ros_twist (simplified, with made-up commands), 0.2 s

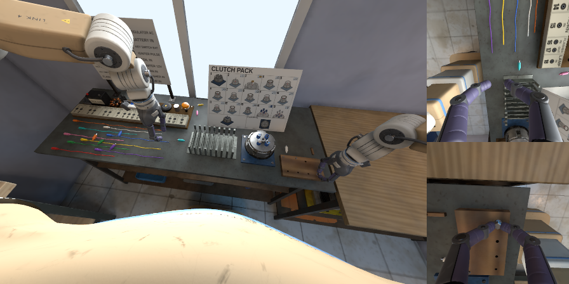R 364 -420 833, 0 1 -100, -100 0 0, 7, tips 0 -12 145, 0 11 146. L 373 248 992, 0 0 -100, 100 0 0, 23, tips 0 20 146, 0 -20 147. Base. Head 8 57. Camera 87 9 1426, 53 8 -84, 14 -99 0

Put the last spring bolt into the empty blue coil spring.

right_twist: {linear: {x: 0.002, y: 0.001, z: 0.037}, angular: {x: 0.00, y: 0.00, z: 0.00}}
right_gripper: {position: 0.000}
right_thumb: {thumb_x: 0.000, thumb_y: 0.000, thumb_z: 0.000}
right_index: {index_x: 0.000, index_y: 0.000, index_z: 0.007}
left_twist: {linear: {x: 0.000, y: 0.000, z: 0.000}, angular: {x: 0.00, y: 0.00, z: 0.00}}
left_gripper: {position: 0.023}
left_thumb: {thumb_x: 0.000, thumb_y: 0.000, thumb_z: 0.000}
left_index: {index_x: 0.000, index_y: 0.000, index_z: 0.000}
cmd_vel: {linear: {x: 0.000, y: 0.000}, angular: {z: 0.00}}
head: {pan: 0.00, tilt: 0.00}
